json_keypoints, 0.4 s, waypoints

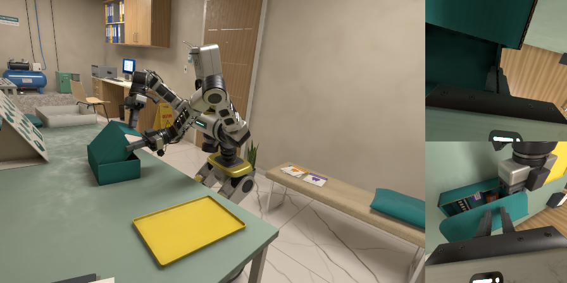R 456 5 197, 28 38 -88, -12 93 36, 20. L 500 104 136, 98 3 -20, -4 100 -3, 2. Base. Camera 748 975 476, -57 -76 -31, -82 57 10
{"right": {"points": [422.0, -40.3, 303.1, 458.1, -13.5, 190.1, 453.3, 23.7, 204.5]}, "left": {"points": [382.5, 100.2, 159.6, 499.6, 115.4, 135.5, 500.5, 93.2, 136.2]}, "base": [0.0, 0.0, 0.000]}

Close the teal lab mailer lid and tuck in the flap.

{"right": {"points": [422.4, -40.7, 302.7, 458.3, -14.0, 189.6, 453.5, 23.3, 204.0]}, "left": {"points": [381.9, 100.0, 161.0, 498.4, 120.9, 135.3, 499.8, 87.1, 136.5]}, "base": [-0.1, 0.0, 0.000]}
